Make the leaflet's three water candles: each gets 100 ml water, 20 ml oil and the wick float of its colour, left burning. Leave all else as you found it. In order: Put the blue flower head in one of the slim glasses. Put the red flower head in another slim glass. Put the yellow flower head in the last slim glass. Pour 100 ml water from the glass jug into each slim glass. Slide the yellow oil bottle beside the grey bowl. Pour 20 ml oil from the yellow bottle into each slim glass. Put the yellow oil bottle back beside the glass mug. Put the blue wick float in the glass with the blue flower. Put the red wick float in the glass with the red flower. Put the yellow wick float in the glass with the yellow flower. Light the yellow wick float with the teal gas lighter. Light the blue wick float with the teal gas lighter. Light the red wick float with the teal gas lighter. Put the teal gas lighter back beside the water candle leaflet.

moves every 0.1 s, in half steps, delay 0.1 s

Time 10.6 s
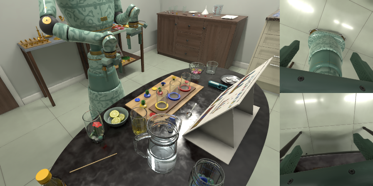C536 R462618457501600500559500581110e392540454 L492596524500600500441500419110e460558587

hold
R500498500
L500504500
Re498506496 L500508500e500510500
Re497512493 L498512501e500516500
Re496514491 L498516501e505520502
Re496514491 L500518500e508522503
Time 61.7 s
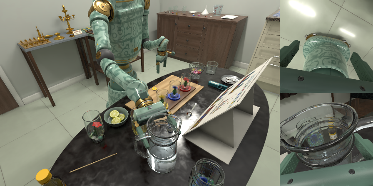C536 R522608328540534415409500458108e458578434 L541649531500600500447500415110e511613594

hold
hold
R498498501500502500460
R498498501500502500460
R500498500500500500460
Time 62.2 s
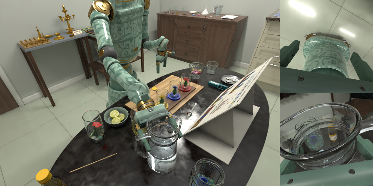C536 R522609327539534415409500459095e463575434 L541649531500600500447500415110e511613594

R500500500500500500490
R500500500500500500490
R500500500500500500490
hold
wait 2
R500476500 L506486484496504495500
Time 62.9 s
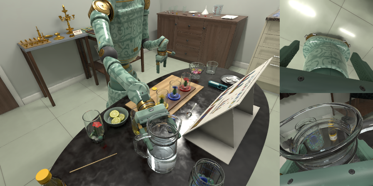C536 R522609327539534415409500458094e463575434 L541649531500600500447500415110e511613594

R500450500 L514472466491510489500
R500416500 L521460448486516482500
R499392503 L525454435480524478500
R501384502e479482487 L528446423476530475500
R501390502e486482488 L528442417474536474500
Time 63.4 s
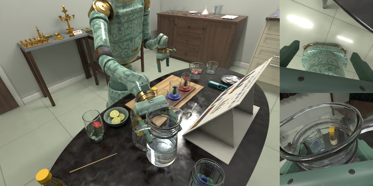C536 R522597327538536415409500459094e457573431 L545641520511599490437499422110e519612590

R499392509495500498500 L524442414473540477500
R495394519494500501500 L522442413474544479500
R485412546494502507500 L517442417475544482500
R477436573493506514500 L513442418476546484500
R470460593492508517500 L509440418477548486500
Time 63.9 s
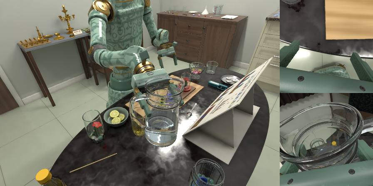C536 R521574332536537415409496460094e451571429 L551626496521590461413499451110e537606584

R467480601493508518500e457542522 L505440420478550490500
R468492603493508518500 L498442418479550492500
R468494603491508519500 L495442417480550493500
R466494604492508521500 L493440416481550497500
R464494604492510521500 L490440420483550501500
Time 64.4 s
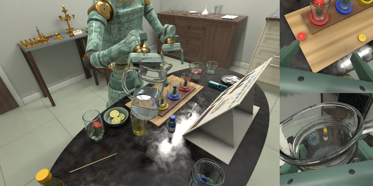C536 R512572359522539411408478468094e441581435 L552611473506579439400503495110e550596574

R465496606492510521500e498548542 L488444425484544504500
R465498606492508521500e504550546 L486450436488538507500
R465502602491508525500e510548548 L488462451490528507500
R470510593491508530500 L490476467493518505500
R480520576493506534500 L493488483497510503500
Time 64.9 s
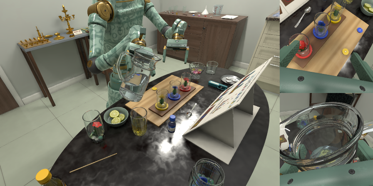C536 R503574387506539408413457477094e441594447 L550599454479571433405501531110e554583559

R488530553493504535500
R497538528493502540500
R503544512494500542500
R506542504496500536500 L501498502
R506542504496500532500
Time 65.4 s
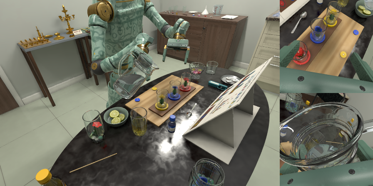C536 R501585399491533406431430482094e442599453 L549597452475570433406500535110e554581557

R507540506497500528500
R507536506499500522500
R506530504500500520500
R506526504498500516500
R503512503
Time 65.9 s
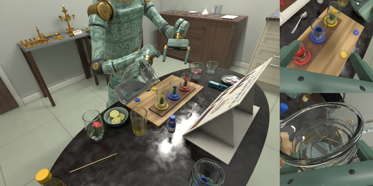C536 R504598399484530406447417483094e442599453 L549597452475570433406500535110e554581557

hold
hold
hold
hold
hold
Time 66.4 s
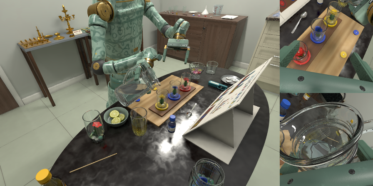C536 R504600399483529406449416483094e443599454 L549597452475570433406500535110e554581557

hold
R498490505 L498496505
hold
hold
hold
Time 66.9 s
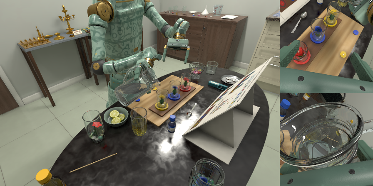C536 R504600399483529406449416483094e443600454 L549597452475570433406500535110e554581557

hold
hold
hold
hold
hold
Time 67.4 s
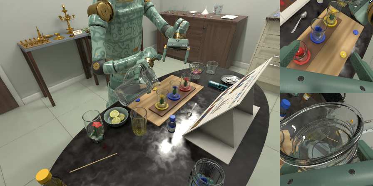C536 R504600399483529406448416483094e443600454 L549597452475570433406500535110e554581557

hold
hold
hold
hold
hold
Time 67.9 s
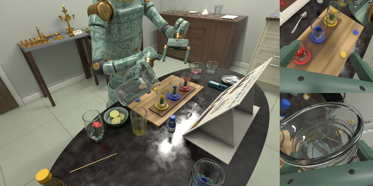C536 R504600399483529406448416483094e443600454 L549597452475570433406500535110e554581557

hold
hold
hold
hold
hold
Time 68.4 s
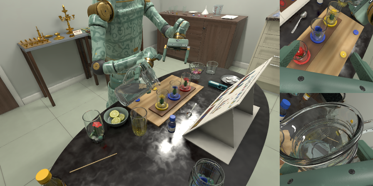C536 R504600399483529406448416483094e443600454 L549597452475570433406500535110e554581557

hold
hold
hold
hold
hold
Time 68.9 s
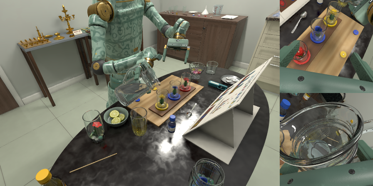C536 R504600399483529406448416483094e443600454 L549597452475570433406500535110e554581557

hold
hold
hold
hold
hold
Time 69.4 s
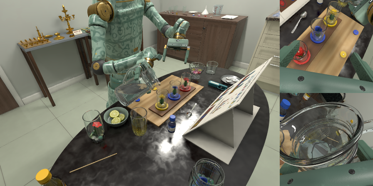C536 R504600399483529406448416483094e443600454 L549597452475570433406500535110e554581557

hold
hold
hold
hold
hold
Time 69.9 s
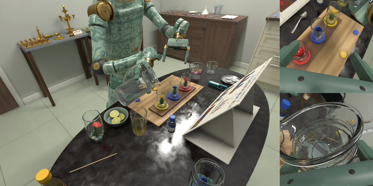C536 R504600399483529406448416483094e443600454 L549597452475570433406500535110e554581557

hold
hold
hold
hold
hold
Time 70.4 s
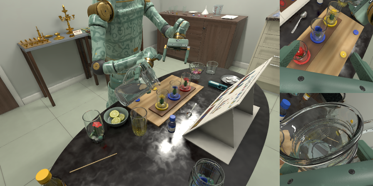C536 R504600399483529406448416483094e443600454 L549597452475570433406500535110e554581557

hold
hold
hold
hold
hold
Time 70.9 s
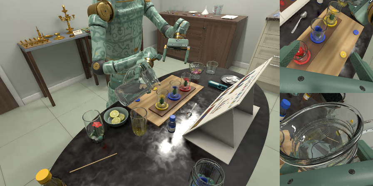C536 R504600399483529406448416483094e443600454 L549597452475570433406500535110e554581557

hold
hold
hold
hold
hold
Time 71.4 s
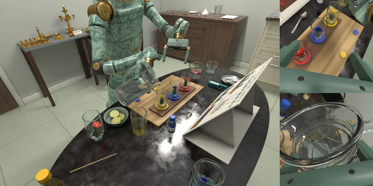C536 R504600399483529406448416483094e443600454 L549597452475570433406500535110e554581557

hold
hold
hold
hold
hold
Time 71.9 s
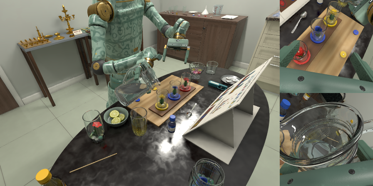C536 R504600399483529406448416483094e443600454 L549597452475570433406500535110e554581557

R503504497499500522500
R506514493497500538500
R505508496497500534500
R503496501498500520500
hold
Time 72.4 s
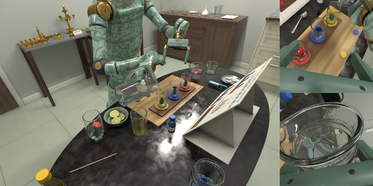C536 R505603397478525406464408484094e445599453 L549597452475570433406500535110e554581557

hold
R499492503498500505500
hold
hold
hold
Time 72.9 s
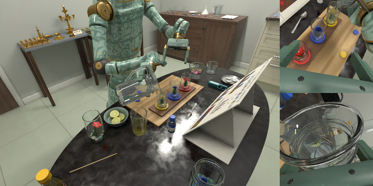C536 R506602398478524406467407484094e446599453 L549597452475570433406500535110e554581557

R499492503499500507500
hold
hold
R500492504499500507500
hold
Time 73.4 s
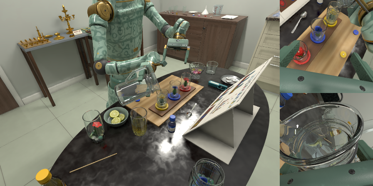C536 R506602397477524406468407484094e446599452 L549597452475570433406500535110e554581557

hold
R499492503498500505500
R499492503499500507500
hold
R499494503498500505500
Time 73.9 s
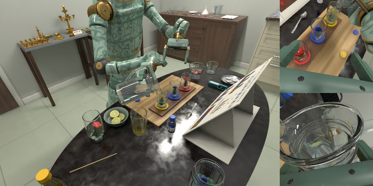C536 R506602398477523406470406484094e447599452 L549597452475570433406500535110e554581557

R499492503498500505500
R499492503499500507500
hold
hold
hold
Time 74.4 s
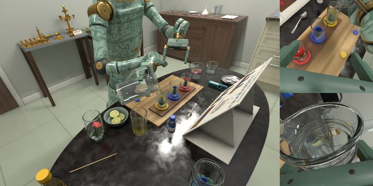C536 R506602398476523406471406484094e447599452 L549597452475570433406500535110e554581557

hold
R495494504498500494500
R493494503500500485500
R494490502500500485500
R496484502500500489500
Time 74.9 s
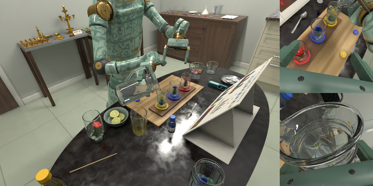C536 R505602398478525406464408484094e445599453 L549597452475570433406500535110e554581557

hold
hold
hold
hold
hold
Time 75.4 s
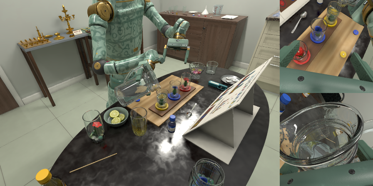C536 R505601398480527406458411483094e444599453 L549597452475570433406500535110e554581557

hold
hold
hold
hold
hold
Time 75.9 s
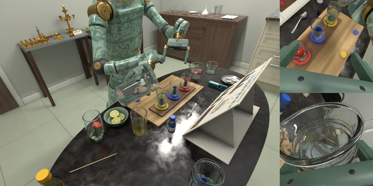C536 R505601398480527406458411483094e444599453 L549597452475570433406500535110e554581557

hold
hold
hold
hold
hold
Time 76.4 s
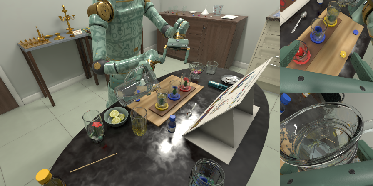C536 R505601398480527406458411483094e444599453 L549597452475570433406500535110e554581557

hold
hold
hold
hold
hold
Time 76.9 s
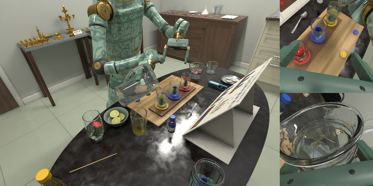C536 R505601398480527406458411483094e444599453 L549597452475570433406500535110e554581557

hold
hold
hold
hold
hold
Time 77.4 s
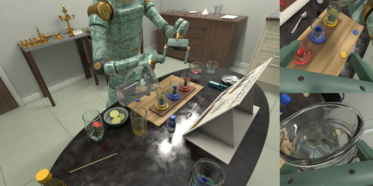C536 R505601398480527406458411483094e444599453 L549597452475570433406500535110e554581557

hold
hold
hold
hold
hold
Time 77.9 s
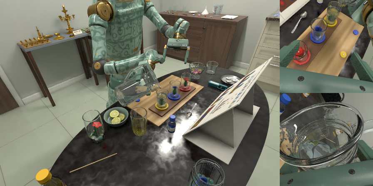C536 R505601398480527406458411483094e444599453 L549597452475570433406500535110e554581557

hold
hold
hold
hold
hold
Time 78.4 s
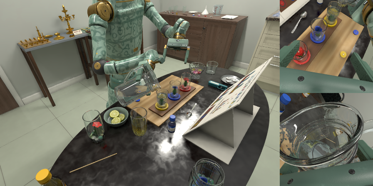C536 R505601398480527406458411483094e444599453 L549597452475570433406500535110e554581557

hold
hold
hold
hold
hold
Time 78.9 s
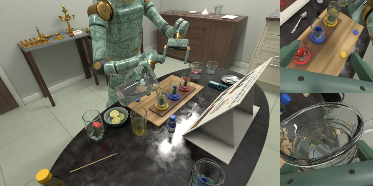C536 R505601398480527406458411483094e444599453 L549597452475570433406500535110e554581557

hold
hold
hold
hold
hold
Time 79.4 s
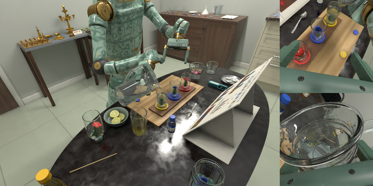C536 R505601398480527406458411483094e444599453 L549597452475570433406500535110e554581557

hold
hold
hold
hold
hold
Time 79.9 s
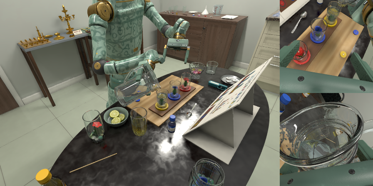C536 R505601398480527406458411483094e444599453 L549597452475570433406500535110e554581557

hold
hold
hold
hold
hold
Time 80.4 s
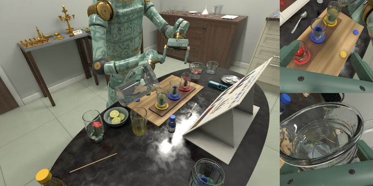C536 R505601398480527406458411483094e444599453 L549597452475570433406500535110e554581557

hold
hold
hold
hold
hold
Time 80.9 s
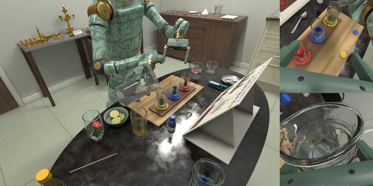C536 R505601398480527406458411483094e444599453 L549597452475570433406500535110e554581557

hold
hold
hold
hold
hold
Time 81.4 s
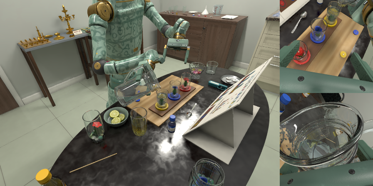C536 R505601398480527406458411483094e444599453 L549597452475570433406500535110e554581557

hold
hold
hold
hold
hold
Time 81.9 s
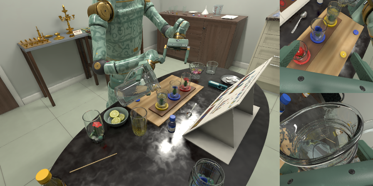C536 R505601398480527406458411483094e444599453 L549597452475570433406500535110e554581557

hold
hold
hold
hold
hold
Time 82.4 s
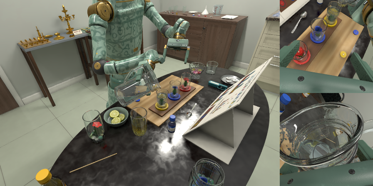C536 R505601398480527406458411483094e444599453 L549597452475570433406500535110e554581557

hold
hold
hold
hold
hold
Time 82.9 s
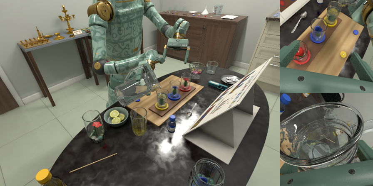C536 R505601398480527406458411483094e444599453 L549597452475570433406500535110e554581557

hold
hold
hold
hold
hold
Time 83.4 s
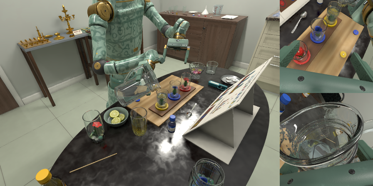C536 R505601398480527406458411483094e444599453 L549597452475570433406500535110e554581557

hold
hold
hold
hold
hold
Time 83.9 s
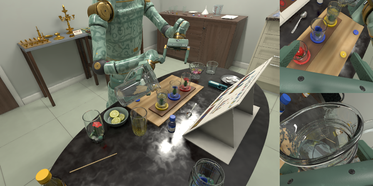C536 R505601398480527406458411483094e444599453 L549597452475570433406500535110e554581557

hold
hold
hold
hold
R500500504497500514500
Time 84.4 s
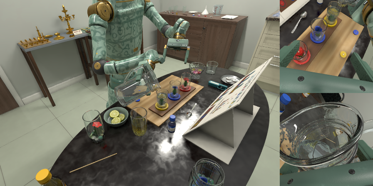C536 R505601398480527406458411483094e444599453 L549597452475570433406500535110e554581557

R502506504498500525500
R503502503497500523500
R502494504499500513500
hold
R499490503498500505500
